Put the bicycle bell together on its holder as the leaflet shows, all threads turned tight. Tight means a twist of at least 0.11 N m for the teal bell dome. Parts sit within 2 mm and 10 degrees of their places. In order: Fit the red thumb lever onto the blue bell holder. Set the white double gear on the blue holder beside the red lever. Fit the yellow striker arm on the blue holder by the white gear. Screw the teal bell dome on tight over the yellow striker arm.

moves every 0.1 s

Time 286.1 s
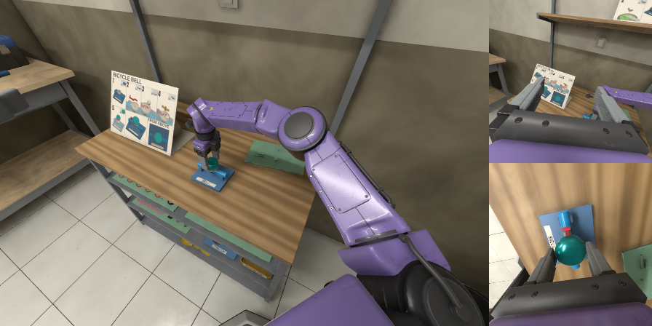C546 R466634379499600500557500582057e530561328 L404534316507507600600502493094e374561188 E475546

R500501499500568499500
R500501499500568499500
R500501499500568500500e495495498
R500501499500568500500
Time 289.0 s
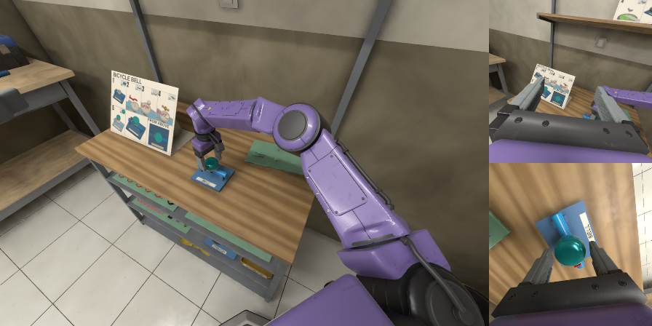C546 R466635379500600500439500421069e527557326 L404534316507507600600502493094e374561188 E475546

R500500500500439500500
R500500500500434500500
R500500500500433500500
R500500500500433500500
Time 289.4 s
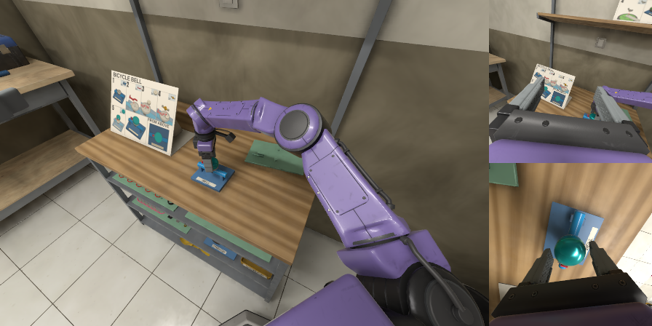C546 R466635379500600500509500400069e528558326 L404534316507507600600502493094e374561188 E475546

R500500500500433500500
R500500500500433500500
R500500500500433500500
R500500500500433500500
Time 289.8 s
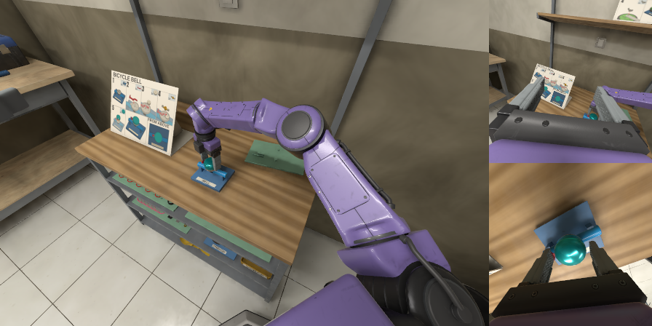C546 R466635379500600500578500438069e529559327 L404534316507507600600502493094e374561188 E475546

R500500500500433500500e501501500
R500499500500433500500
R500499500500433500500
R500499500500433500500
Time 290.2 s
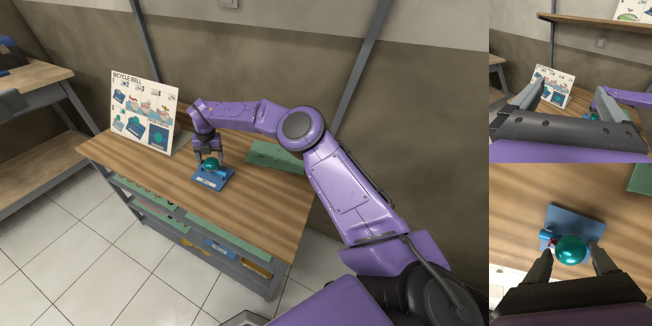C546 R466635379500600500600500503069e529560327 L404534316507507600600502493094e374561188 E475546

R501500500500433500500
R501500500500433500500
R500500500500433501500
R500500500500433501500
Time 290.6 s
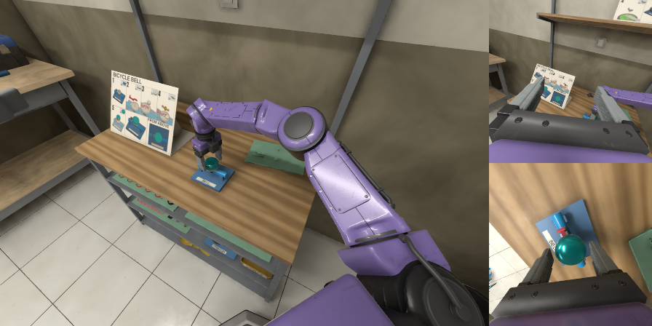C546 R466634379500600500560500580069e530561328 L404534316507507600600502493094e374561188 E475546

R500501500500433500500
R500500500500433500500
R500500500500439500500
R500500500500448500500
